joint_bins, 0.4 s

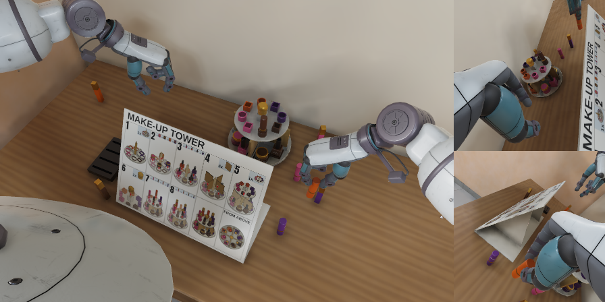R joints 113 58 -96 106 122 -61 -61, 625 -172 198, -2 5 -100, -15 99 5, 5, tips 21 39 153, 24 73 155, 9 56 79. L joints 127 69 -103 107 108 -53 -22, 687 299 279, 1 0 -100, -57 82 -1, 17, tips 22 -32 153, 23 -84 155, 9 -54 92. Torso joints 470. Base. Camera 134 -163 923, 54 25 -80, 40 -91 -1

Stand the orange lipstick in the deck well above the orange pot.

128 106 131 82 131 128 135 0 128 129 127 128 128 128 128 128 128 130 149 129 124 138 115 104 36 128 128 128 128 128 128 128 128 128 129 128 128 128
